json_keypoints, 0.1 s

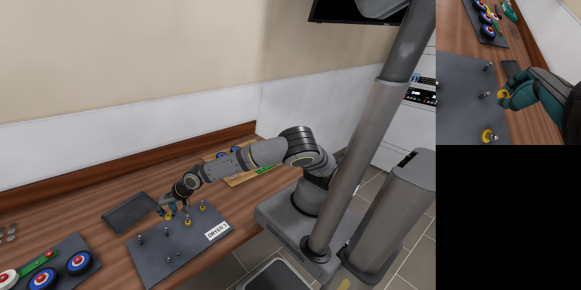R 324 475 934, 0 -1 -100, 71 70 0, 17, tips 12 24 104, 17 54 105, 3 53 105. Base. Camera -183 633 1540, 69 -51 -51, -58 -81 3
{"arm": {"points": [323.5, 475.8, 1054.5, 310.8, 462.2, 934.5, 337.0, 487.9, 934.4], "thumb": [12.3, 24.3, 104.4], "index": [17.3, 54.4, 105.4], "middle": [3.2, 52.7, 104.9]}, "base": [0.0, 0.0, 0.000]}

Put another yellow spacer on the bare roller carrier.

{"arm": {"points": [315.8, 491.8, 1036.9, 308.6, 483.9, 916.9, 324.0, 499.1, 917.0], "thumb": [13.2, 34.5, 102.0], "index": [16.9, 46.5, 103.2], "middle": [3.4, 50.2, 104.1]}, "base": [-0.1, 0.0, 0.000]}
